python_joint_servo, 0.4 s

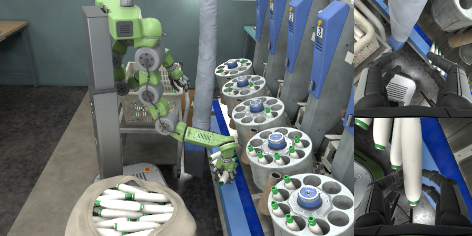R joints 34 1 14 69 40 -97 45, 429 -379 527, 14 12 -98, 63 -78 0, 32, tips 18 -24 146, 18 24 146, -18 23 146, -18 -23 146. L joints -19 -34 34 135 123 132 -96, 384 127 838, 52 -4 -85, 38 -88 27, 55, tips 18 36 146, 18 -35 147, -18 -35 147, -18 35 147. Torso joints 581. Base. Camera -262 -1367 1566, 33 80 -50, 93 -36 3
right.servo_j([0.594, 0.010, 0.242, 1.205, 0.693, -1.687, 0.783])
right.gripper.move(0.032)
right.move_thumb(0.018, -0.024, 0.146)
right.move_index(0.018, 0.024, 0.146)
right.move_middle(-0.018, 0.023, 0.146)
right.move_ring(-0.018, -0.023, 0.146)
left.servo_j([-0.337, -0.594, 0.600, 2.359, 2.151, 2.312, -1.684])
left.gripper.move(0.055)
left.move_thumb(0.018, 0.036, 0.146)
left.move_index(0.018, -0.035, 0.147)
left.move_middle(-0.018, -0.035, 0.147)
left.move_ring(-0.018, 0.035, 0.147)
torso.move(0.581)
base.move(0.000, 0.000, 0.000)

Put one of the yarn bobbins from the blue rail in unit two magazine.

right.servo_j([0.591, -0.064, 0.312, 1.325, 1.112, -2.086, 0.965])
right.gripper.move(0.017)
right.move_thumb(0.018, -0.006, 0.139)
right.move_index(0.018, -0.001, 0.136)
right.move_middle(-0.018, -0.001, 0.137)
right.move_ring(-0.018, 0.001, 0.137)
left.servo_j([-0.356, -0.572, 0.559, 2.367, 2.208, 2.261, -1.662])
torso.move(0.580)
